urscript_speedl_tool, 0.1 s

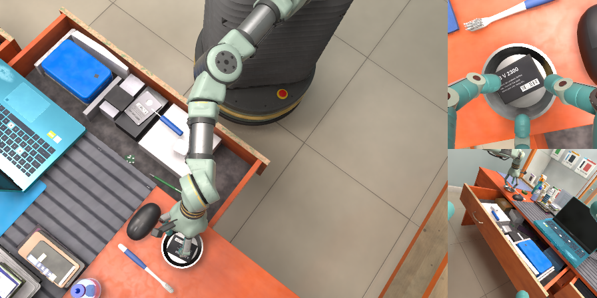R -159 920 1053, 12 12 -99, -99 2 -11, 142, tips 0 -82 147, 71 41 147, -71 41 147. L -2 1138 124, -15 93 -34, -89 2 45, 51, tips 0 34 147, 29 -17 147, -29 -17 147. Camera 1321, 9 95 30, 100 -9 0

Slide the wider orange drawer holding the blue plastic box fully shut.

speedl(in_tool([-0.001, 0.001, -0.004, 0.00, 0.00, 0.00]), a=5) # right
rq_move(0) # right
set_thumb([0.000, 0.000, 0.000]) # right
set_index([0.000, 0.000, 0.000]) # right
set_middle([0.000, 0.000, 0.000]) # right
speedl(in_tool([-0.108, -0.055, -0.052, -0.07, -0.16, -0.61]), a=5) # left
rq_move(163) # left
set_thumb([0.000, 0.000, 0.000]) # left
set_index([0.000, 0.000, 0.000]) # left
set_middle([0.000, 0.000, 0.000]) # left
